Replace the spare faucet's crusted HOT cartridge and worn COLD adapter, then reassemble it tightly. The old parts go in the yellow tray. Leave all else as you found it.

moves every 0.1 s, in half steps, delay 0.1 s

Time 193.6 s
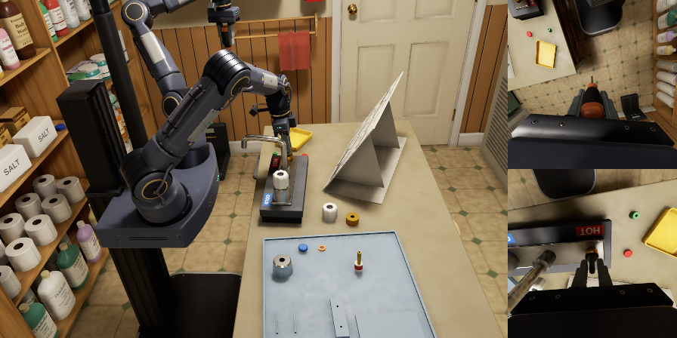C535 R513690551513599498517499598010e476594489 L466625643500600499410501543029e394586618

hold
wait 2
R497474498
R497450501500498500500
R499438509500494500500
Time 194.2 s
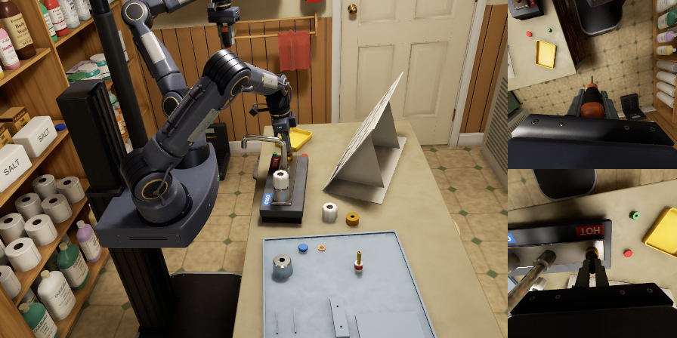C535 R513687551513599498517499599009e475593488 L466625643500600499410501543029e394586618

R500448523499484502500
R503470558499464502500
R506494590499446502500e529546553
R509514608499434502500
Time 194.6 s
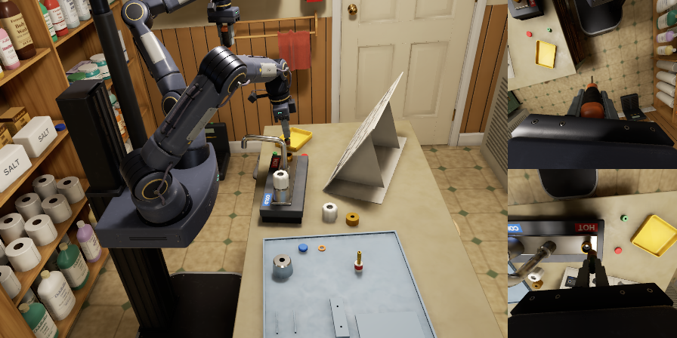C535 R514679559512599500499500600009e476596494 L466625642500600499410501543029e394586618

R512526612502430501500
R509536613503430499500
R508542610504432498500
R506550606502436497500
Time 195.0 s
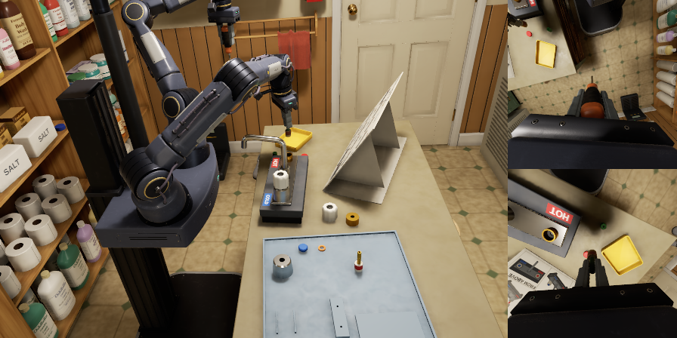C535 R516685582509599505452500588009e481612511 L466625643500600499410501543029e394586618

R506556597502440497500
R506554571502456497500
R504548544504472498500
R500528519
